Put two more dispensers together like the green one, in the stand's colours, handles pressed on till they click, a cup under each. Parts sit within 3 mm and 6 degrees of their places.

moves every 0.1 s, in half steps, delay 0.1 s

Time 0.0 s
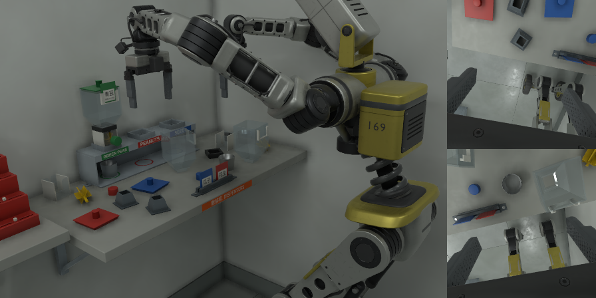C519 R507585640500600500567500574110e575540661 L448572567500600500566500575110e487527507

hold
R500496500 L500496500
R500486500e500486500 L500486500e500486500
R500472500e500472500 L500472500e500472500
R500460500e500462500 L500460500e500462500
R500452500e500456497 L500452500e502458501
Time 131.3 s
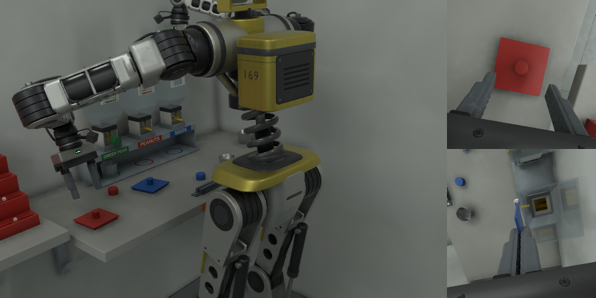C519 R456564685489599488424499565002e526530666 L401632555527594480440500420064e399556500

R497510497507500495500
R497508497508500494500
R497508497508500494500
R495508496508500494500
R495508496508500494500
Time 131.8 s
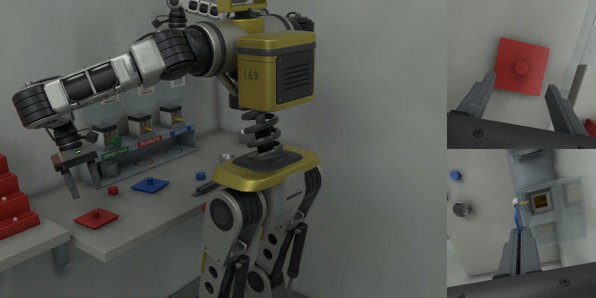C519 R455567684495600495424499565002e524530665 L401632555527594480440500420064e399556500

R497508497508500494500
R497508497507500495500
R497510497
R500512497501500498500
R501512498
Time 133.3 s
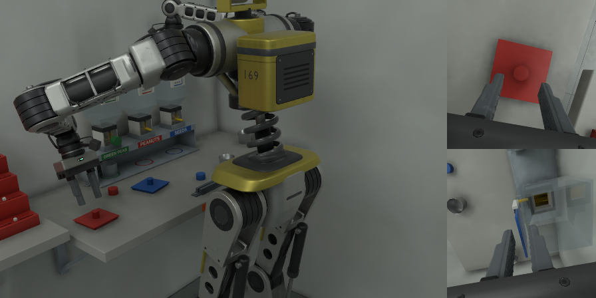C519 R454570683499600500424499565019e523530665 L404640553528594480441500419045e400560500

R519470446488538511500e553498515 L509536492
R528498422483552520500 L505518497
R531530409482562524500 L501504498500500500470
R530562413485562524500
R525580425488554524511
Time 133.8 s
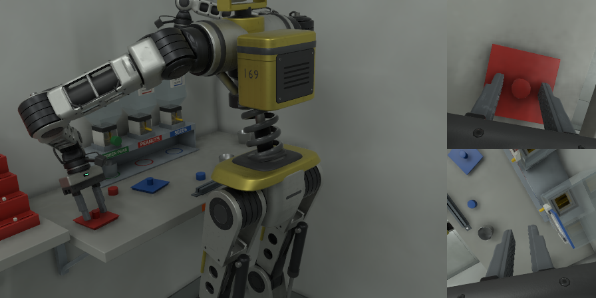C519 R460570665481598493459499591019e542538669 L406647552528594480441500419031e401561500

R521584437492546522500 L500500500
R518578447496538517500e558534496
R513558462497528513500 L500500500500500500493
R509538476496518507500 L500500500500500500504
R505520488497510503500
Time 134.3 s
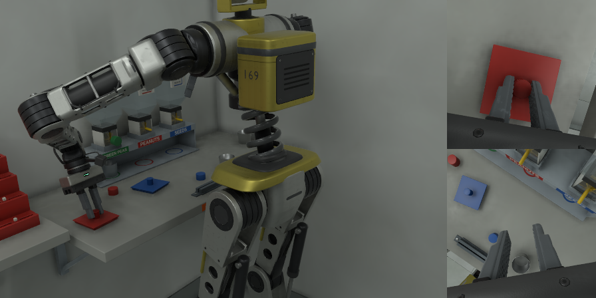C519 R465589651463593498495500600030e556547668 L406647552528594480441500419021e401562500

R501506496
hold
hold
hold
hold
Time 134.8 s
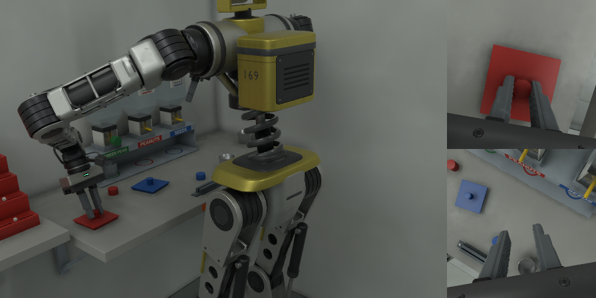C519 R466591650462593499498501600030e556547668 L406647552528594480441500419021e401562500

L500482500
L500462503500498500500
L501436514500490500500
L506418528500478500500
L510406547500464500500
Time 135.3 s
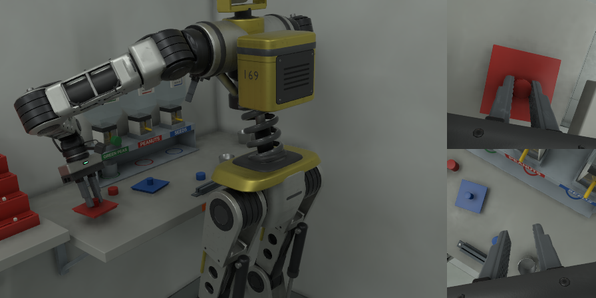C519 R466590650462593499498501600030e556547668 L406634555529594482448500415021e400557498

L513402563498452499500
L512400570498448499500e487476523
L511400571500446500500
L512400570500446500500
L512400570501446498500
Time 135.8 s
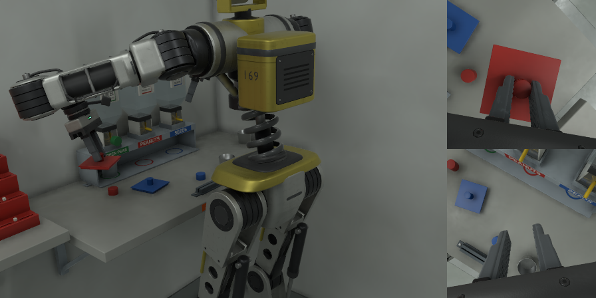C519 R466590650462593499498501600030e556547668 L409606574534594498494500400021e397551503

L511400571500446497500
L511402571498446499500
L510402570500446500500
L510400570500446500500e491462549
L510402570500444500500
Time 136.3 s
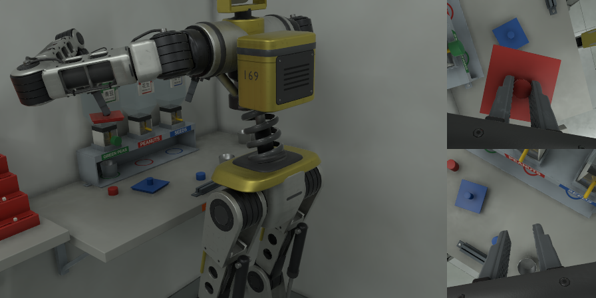C519 R466591650462593499498501600030e556547668 L412578593531594515544500410021e394544515

L510406576500442500500
L510416586500434500500
L512430595500424500500
L511450603501418498500
L512470605501416498500
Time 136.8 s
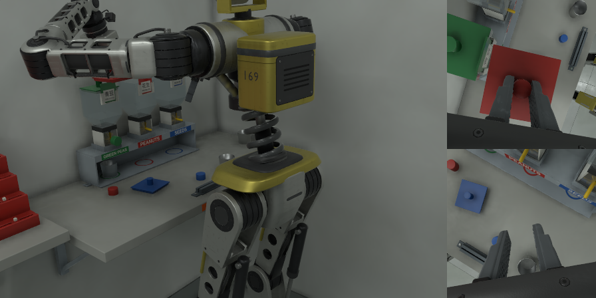C519 R466590650462593499498501600030e556548668 L415557618515594530590500456021e395533535

L512488605500414500500e530466587
L510502604502414501500e539468591
L510506604502414501500e550474596
L510506601500414500500e567476604
L508506594500420500500e578478601
